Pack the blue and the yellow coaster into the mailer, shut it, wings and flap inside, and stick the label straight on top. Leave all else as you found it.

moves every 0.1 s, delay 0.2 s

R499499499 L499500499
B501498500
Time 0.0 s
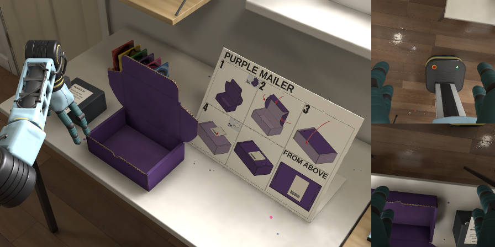C545 R423719467500600500415500552112t519434631i519566631m481566631r481434631e415680392 L329702520500600500586500448112t519566631i519434631m481434631r481566631e259663493

B503491498
B506482497
R502501499 L502499499 B509472495
B512463493
B515455492
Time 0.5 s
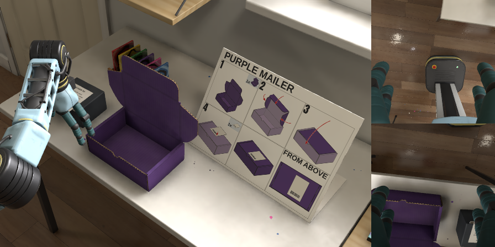C545 R429719465500600500415500553112t519434631i519566631m481566631r481434631e422680390 L336702518500600500585500447112t519566631i519434631m481434631r481566631e266663492

B517449491
B519443490
B520438489
B521435488
B521433487
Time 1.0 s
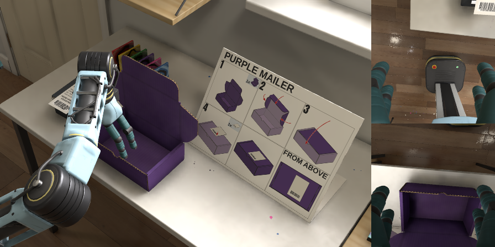C545 R456719455500600500417500555112t519434631i519566631m481566631r481434631e443680382 L364702511500600500583500445112t519566631i519434631m481434631r481566631e290663487

B522432487
B522432488
B522435489
B520438489
B519443489
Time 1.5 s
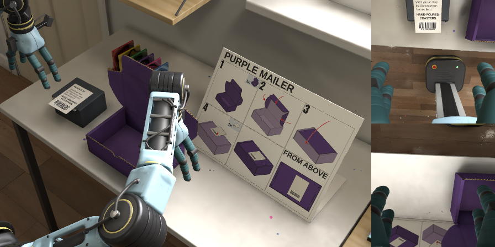C545 R499719437500600500420500559112t519434631i519566631m481566631r481434631e485680363 L410702497500600500581500441112t519566631i519434631m481434631r481566631e337663477

B517448490
B515455492
B512463494
B509472495
B506480496
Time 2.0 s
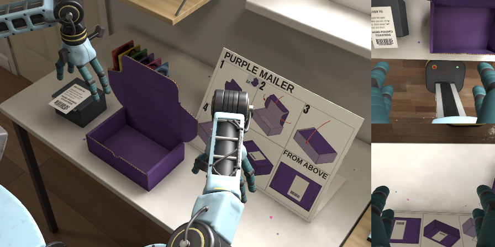C545 R525720425500600500421500562112t519434631i519566631m481566631r481434631e506680352 L437702488500600500579500438112t519566631i519434631m481434631r481566631e362663470

B504490498
hold
hold
hold
hold
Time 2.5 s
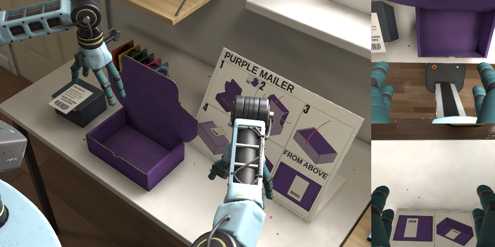C545 R532719421500600500422500563112t519434631i519566631m481566631r481434631e515680348 L445702485500600500578500438112t519566631i519434631m481434631r481566631e372663467

hold
hold
hold
hold
R499500501501500499500
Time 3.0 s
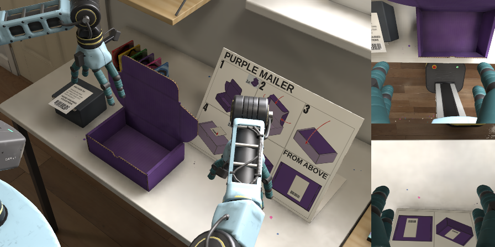C545 R532719421500600500422500563112t519434631i519566631m481566631r481434631e515680348 L445702485500600500578500438112t519566631i519434631m481434631r481566631e372663467

R499502505504502498500
R499505511509503497500
R499507518514505495500e507513492
R499507524520506494500e509518487
R498505530527506492500e510523483
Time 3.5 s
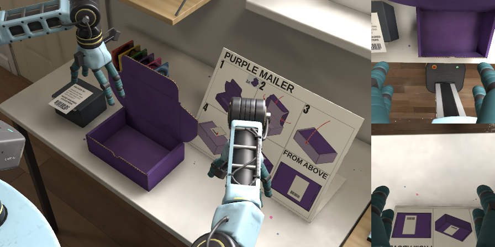C545 R532721425503600508424497565112t519434631i519566631m481566631r481434631e516681346 L445702485500600500578500438112t519566631i519434631m481434631r481566631e372663467

R496501536533504490500e510526478
R495497539538499487500e510532476
R494495539539490481500e509535475
R493497536535479471500e508537476
R490501530528469460500e506537479
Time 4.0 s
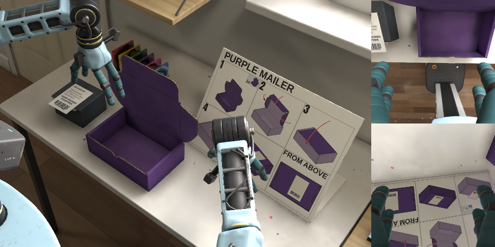C545 R531722439517587546425481563112t519434631i519566631m481566631r481434631e519689340 L445702485500600500578500438112t519566631i519434631m481434631r481566631e372663467

R484507525520462448500e504535481
R476511520514457439500e502533483
R466510516511454430500e500530485
R457501514512454425500e499526487
R450483513518455424500
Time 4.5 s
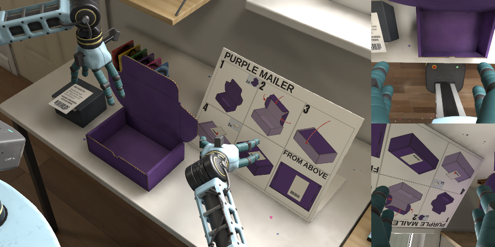C545 R526723452528548583405527516112t519434631i519566631m481566631r481434631e521704332 L445702485500600500578500438112t519566631i519434631m481434631r481566631e372663467

R447459513526456428500
R447439510530456436500
R448433502528454444500e501491504
R449441491521454450500e501484506
R451464480510455450500
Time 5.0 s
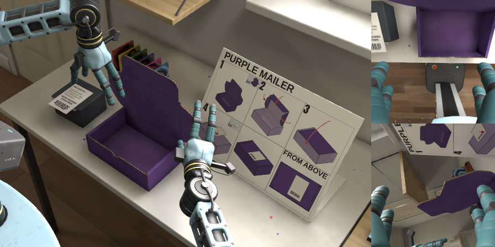C545 R505709459493502600476597497112t519434631i519566631m481566631r481434631e521711328 L445702485500600500578500438112t519566631i519434631m481434631r481566631e372664467

R458488471500459449500
R471510465493463447500
R490525462486469447500
R509531460481476449500
R527530460477483451500
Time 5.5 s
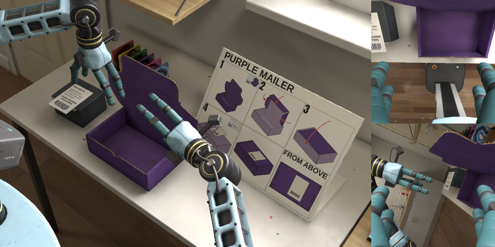C545 R486701447439527574553584512112t519434631i519566631m481566631r481434631e521702331 L445702485500600500578500438112t519566631i519434631m481434631r481566631e372663468

R540525459475490455500
R547517460475496459500
R549509461476500464500
R547502463478503469500
R542497466480505474500
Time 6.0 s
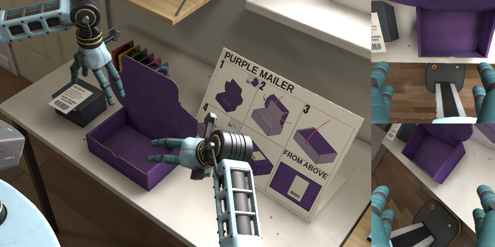C545 R502712429464581547592539503112t519434631i519566631m481566631r481434631e519695331 L445702485500600500578500438112t519566631i519434631m481434631r481566631e372663468

R535493471483505479500
R526493476487505484500
R517494483491504489500
R509496490
hold
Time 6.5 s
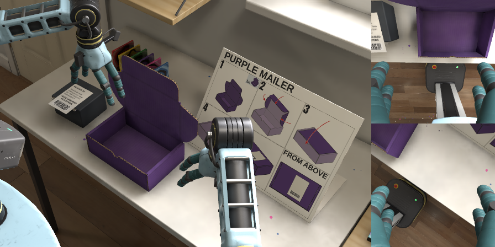C545 R517711417493595529599510491112t519434631i519566631m481566631r481434631e518691332 L445702485500600500578500438112t519566631i519434631m481434631r481566631e372663468

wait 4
R498499500
hold
hold
R498499499
hold
hold
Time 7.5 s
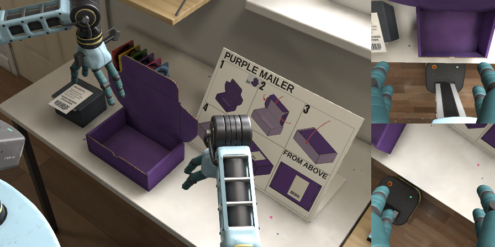C545 R518710416495596527599508490112t519434631i519566631m481566631r481434631e518691332 L445702485500600500578500438112t519566631i519434631m481434631r481566631e372663468

hold
R506493494499495498500t500512500i500488500m500488500r500512500 L497507504500508498500t500488500i500512500m500512500r500488500
R514486488499489497500 L494514508500518497500
R523477481500483495500t500511500i500489500m500489500r500511500 L491522512500528495500t500489500i500511500m500511500r500489500
R526474478500479494500t500511499i500490499m500490499r500510499 L490525513501534494500t500489499i500510499m500510499r500489499
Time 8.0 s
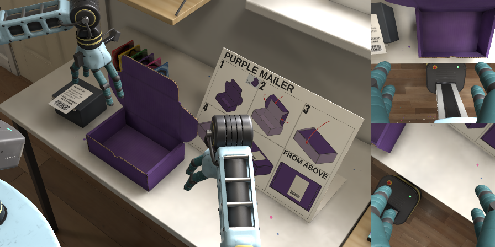C545 R519709414495596526599507492104t519441632i519560632m481560632r481440632e518691332 L445703486501600500575499434104t519559632i519440632m481440632r481561632e372663468

R524476479500481494500t500511500i500489500m500489500r500511500 L489527513501537493500t500489500i500511500m500511500r500489500
R518482484499485496500t500511500i500489500m500489500r500511500 L489526513501538493500t500489500i500511500m500511500r500489500e479520517
R510489491t500512500i500488500m500488500r500512500 L489527514501539493500t500489500i500512500m500512500r500488500e480521515
Rt500512500i500489500m500489500r500511500 L489527514501539493500t500495500i500510500m500510500r500490500
R500498499500499499500t500510500i500489500m500489500r500511500 L489529516501539493500t500495500i500504500m500504500r500496500
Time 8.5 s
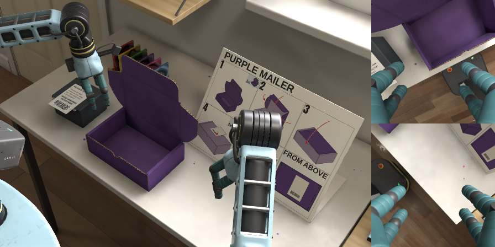C545 R529700407495597525598501518070t519458631i519544631m481544631r481456631e518691331 L441714491509600498533495406070t519542631i519456631m481456631r481544631e363671476

Rt500505500i500495500m500495500r500505500 L489531518501539493500t500499500r500499500
Rt500503500i500495500m500495500r500505500 L488534520501538494500t500492499i500510499m500510499r500490499
Rt500504499i500495499m500495499r500505499 L489536522501538494500t500499500i500501500m500501500r500499500
Rt500511498i500484497m500484497r500516497 L489538523501538493500t500493499i500511498m500511498r500489498e492525512
Rt500503499i500494499m500494499r500506499 L490540523500537493500t500503500i500498500m500498500r500503500e494524510
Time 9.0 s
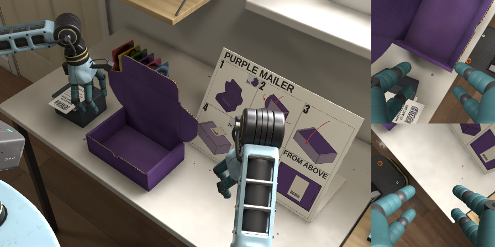C545 R530700406495597525598500520048t519469631i519533631m481533631r481467631e517691332 L437728499517598492475496403052t519534631i519466631m481466631r481534631e355681482

Rt500497501i500502501m500502501r500498501 L494541518501527495500i500497500m500497500
Ri500506501m500506501r500494501 L499540511501516497500
L503538505
L506534501
L513525491
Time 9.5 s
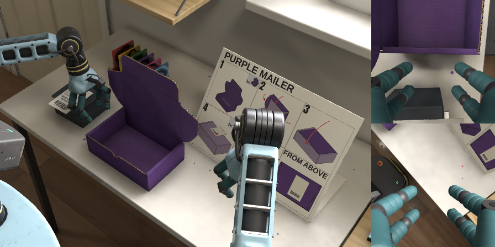C545 R530700406495597525598500520042t519471631i519529631m481529631r481471631e517691332 L435745507519597485438500422055t519536631i519465631m481465631r481535631e353691487

L521514480
L529505469e522493500
L533501464e526491499
L530500466e525491498
L523499473
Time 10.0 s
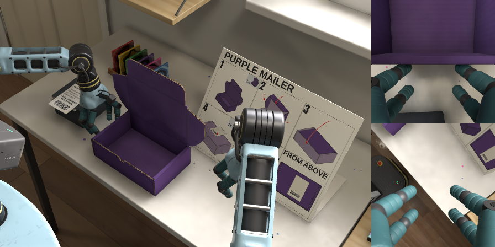C545 R530700406495597525598500520043t519470631i519530631m481530631r481470631e517691332 L443753500519597485437500422056t519536631i519464631m481464631r481536631e358694488

L513499483
hold
hold
hold
hold
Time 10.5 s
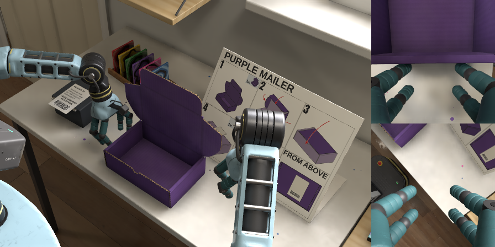C545 R530700406495597525598500520043t519470631i519530631m481530631r481470631e517691332 L451753492519597485437500422056t519536631i519464631m481464631r481536631e365691488

hold
hold
L499499500
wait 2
L490493505t500488500i500512500m500512500r500488500
L480485510500499500500
L471477518500496498500t500488500i500512500m500512500r500488500
L469472525500491496500t500488500i500512500m500512500r500488500
L476472531501482493500t500497500i500505499m500505499r500495499
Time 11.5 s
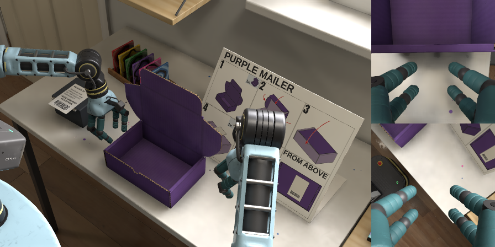C545 R530700406495597525598500520043t519470631i519530631m481530631r481470631e517691332 L446749495520597485438501421034t519525631i519474631m481475631r481526631e359691487

L486474536501473490500t500488496i500519493m500519493r500481493e473498495
L496477539501467488500t500497500i500504500m500504500r500496500
L501479541501465487500t500489496i500516494m500516494r500484494
L506482541501465486500t500501502i500497503m500496503r500503503
L510485542501465485500t500494498i500509497m500509497r500491497
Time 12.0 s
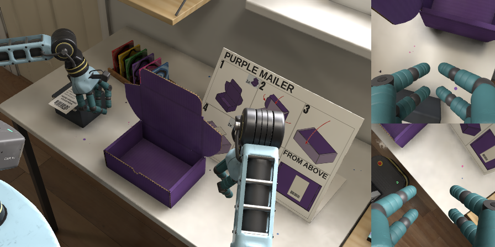C545 R530700406495597525598500520043t519470631i519530631m481530631r481470631e517690332 L440739509535594495467508406010t519514630i519488629m481488629r481512629e349691486

L516491541501465485500t500505502i500494503m500494503r500506503
L521496539502465484500t500503502i500494503m500494503r500506503e509495500
L527503534502464484500m500493503
L531507529502465484500e521497503
L533511522501465484500r500502500e525499504
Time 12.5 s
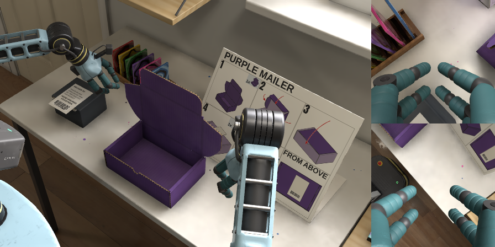C545 R530700406495597525598500520043t519470631i519530631m481530631r481470631e518690332 L446735527551584519521510403010t519514631i519488630m481487630r481512630e348690486

L532513516501466484500i500499500e527502505
L525512509502472487500e524503504
L518509504502479490500e519503503
L510504501502488494500
hold
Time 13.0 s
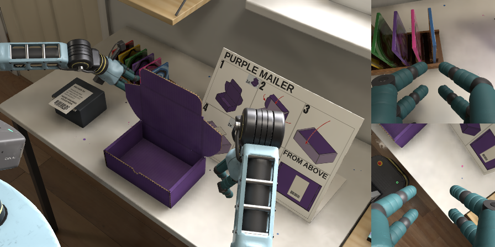C545 R530700406495597525598500520043t519470631i519530631m481530631r481470631e517690332 L459740536551573545565502424014t519515631i519485631m481485631r481515631e358690487

hold
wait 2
L499500499
L500501500
L506503505
L513506511500499500500
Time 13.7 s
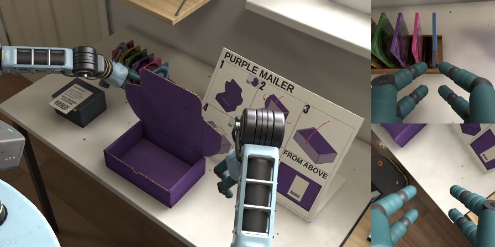C545 R530700406495597525598500520043t519470631i519530631m481530631r481470631e517691332 L461740537550571550570500429014t519515631i519485631m481485631r481515631e360690487

L518508516
L520509518
L519508519
L518507519
L515506516
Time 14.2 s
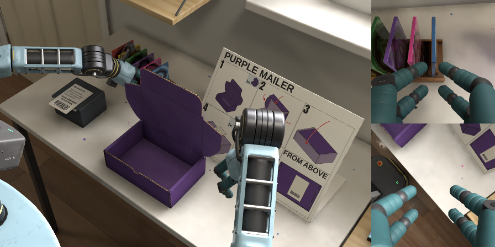C545 R530700406495597525598500520043t519470631i519530631m481530631r481470631e517690332 L467743542550571550571500429014t519515631i519485631m481485631r481515631e370693488

L512505513
L507503508
hold
hold
hold
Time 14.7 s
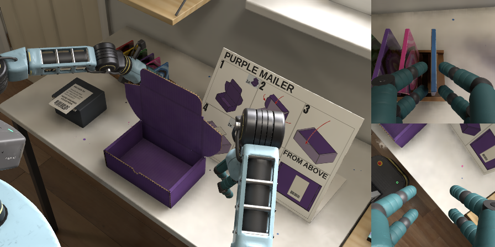C545 R530700406495597525598500520043t519470631i519530631m481530631r481470631e517691332 L473746548550571550571500429014t519515631i519485631m481485631r481515631e377696488

Lt500494500i500505500m500505500r500496500
hold
Lt500494500i500505500m500505500r500496500
Lt500494500i500505500m500505500r500495500
Lt500499499i500501500m500501500
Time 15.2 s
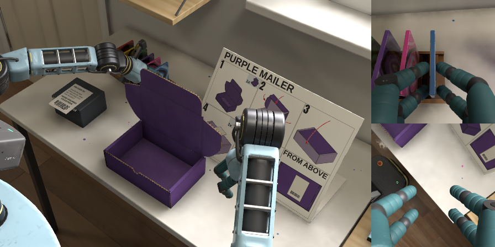C545 R530700406495597525598500520043t519470631i519530631m481530631r481470631e517691332 L473746548550571550571500429005t519510632i519488631m481489631r481512631e377696488

Lt500498499i500502499m500501499r500499500
L500500500t500487494i500519491m500518491r500484492
Lt500477487i500533479m500533479r500470481
Lt500471480i500541467m500540468r500461469
Lm500539469
Li500540468r500463471
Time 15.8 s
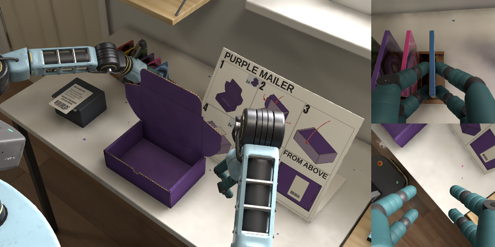C545 R530700406495597525598500520043t519470631i519530631m481530631r481470631e517691332 L473746549550571550571500429000t519507631i519490631m481492631r481508630e377696488

Lt500473482
L499498500
L499492500
L499485499
L496478496500500499500
L491476492501500498500
L478480480504499496500
L465485467506499494500e449482497
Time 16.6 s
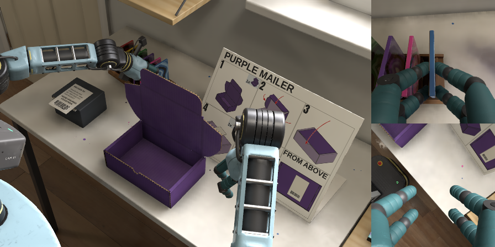C545 R530700406495597525598500520043t519470631i519530631m481530631r481470631e517691332 L473742548550571550571500430000t519507630i519491631m481492631r481508630e376695488

L451487458504497493500e437485495
L443485454498495495500e435490491
L441480453489491498500
L443477450481487500500
L453474442475485500500
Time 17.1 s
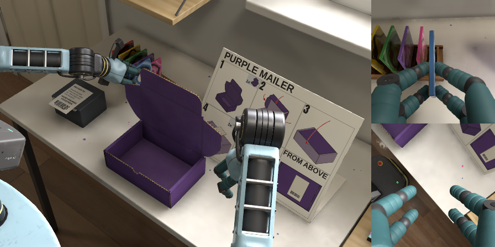C545 R530700406495597525598500520043t519470631i519530631m481530631r481470631e517691332 L458735536553564556573498432000t519507630i519490631m481492631r481508630e355689486

L465474433471485499500
L484477426470486497500e491487490
L501481424469488495500e503483493
L519485424470490492500e514482496
L531490427470493490500e522485500
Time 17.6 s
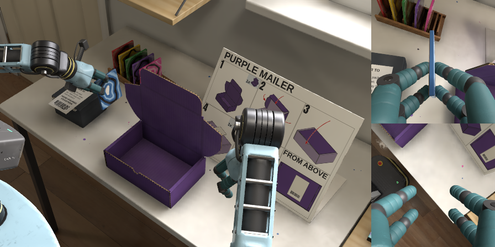C545 R530700406495597525598500520043t519470631i519530631m481530631r481470631e518691332 L440725510546579541584475452000t519506630i519490631m481492631r481508630e339687481

L543494433472497489500e529488503
L551499438473500487500e535492506
L560503446474504486500e541499509
L563506454476507485500e544506511
L555507467481508487500e539511511
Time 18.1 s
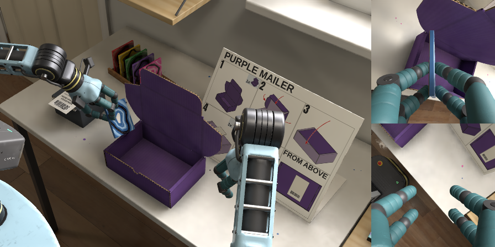C545 R530700406495597525598500520043t519470631i519530631m481530631r481470631e518690332 L457721477556582509581446478000t519506630i519490631m481492631r481508630e352680481

L541506478487508489500e530513509
L523503488492505493500
L510501495
hold
hold
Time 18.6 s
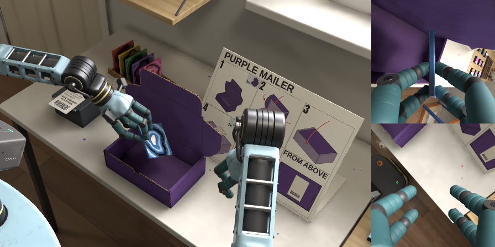C545 R530700406495597525598500520043t519470631i519530631m481530631r481470631e517691332 L476723465567573486571432484000t519506630i519490631m481492631r481508630e363683484

L499499500500500499500
L500501500
L503510500
L507522500
L510533501
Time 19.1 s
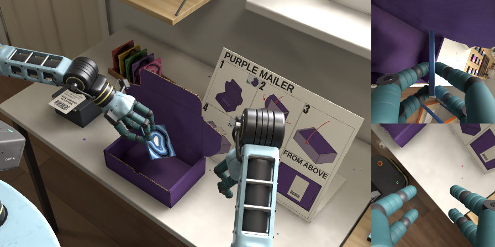C545 R530700406495597525598500520043t519470631i519530631m481530631r481470631e517691332 L477724465568572485570431484000t519506630i519490631m481492631r481508630e363684484

L512539502
L512539501
L511536501
L508527500t500474483i500541467r500463470
L505519500
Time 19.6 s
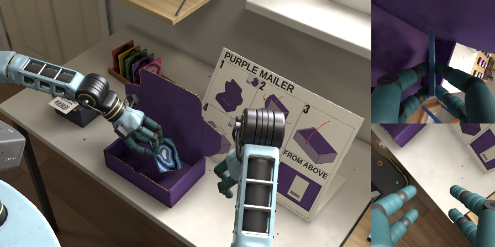C545 R530700406495597525598500520043t519470631i519530631m481530631r481470631e517691332 L482738466568572485570431484000t519506630i519490631m481492631r481508630e369688486

L503512500
L502509500
L501506500
hold
hold
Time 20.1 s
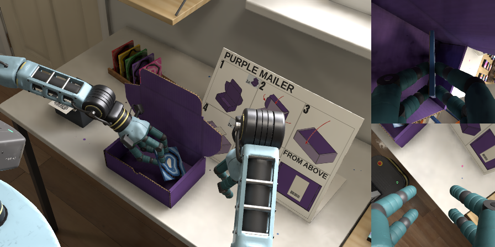C545 R530700406495597525598500520043t519470631i519530631m481530631r481470631e517691332 L485746466568572485570431484000t519507630i519491631m481492631r481508630e373691487

L499499500
hold
Lt500480489i500533478m500532479r500470480
L498500500500500501500t500493497i500513495m500512495r500489495
L498500500500500502500t500501500i500499500m500499500r500501500
L497500500501500504500t500503500i500497500m500497500r500503500
L497501500502500507500t500504499i500495499m500495499r500504499
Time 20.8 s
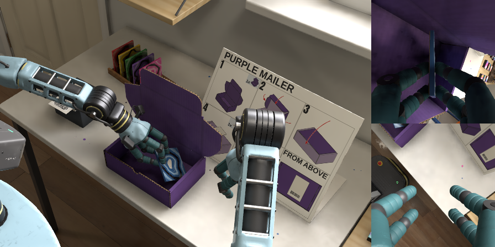C545 R530700406495597525598500520043t519470631i519530631m481530631r481470631e517691332 L485747466567573485571431484002t519508631i519489632m481491631r481509631e374691487

L496502500503500511500t500518499i500484499m500483499r500517500e512491494
L495504500503500514500t500521500i500480499m500479499r500519500e516491493
L494506501504500517500t500516501i500485500m500485500r500515501e521490491
L493508501505500520500i500490499
L494511501505500521500
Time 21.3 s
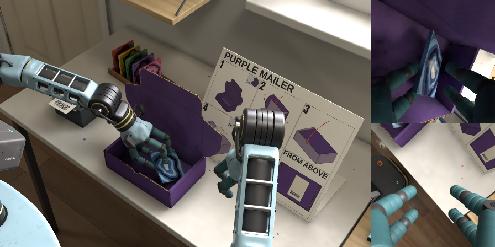C545 R530700406495597525598500520043t519470631i519530631m481530631r481470631e517691332 L483748466557581487580442482038t519527631i519473631m481473631r481525631e377688485

L494513501505500521500
L494514501504500517500i500501500
L493514501503500512500
L494513500502500507500i500504501
L494512500
